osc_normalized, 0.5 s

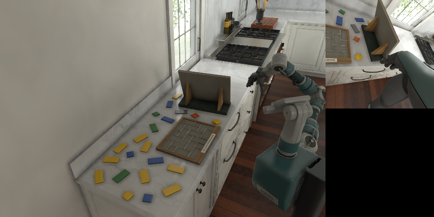R 415 -279 400, 0 1 -100, 98 -20 0, 96, tips 15 -12 123, 21 106 124, 4 106 125, -13 107 122, -28 104 102. Base. Camera -286 813 1110, 70 -46 -55, -58 -81 -6

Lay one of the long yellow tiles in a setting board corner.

[0.002, -0.004, -0.002, 0.000, 0.000, 0.000, -1.00, 0.000, 0.000, 0.000, 0.000, 0.000, 0.000, 0.000, 0.000, 0.000, 0.000, 0.000, 0.000, 0.000, 0.000, 0.000, 0.071, -0.300, 0.098]
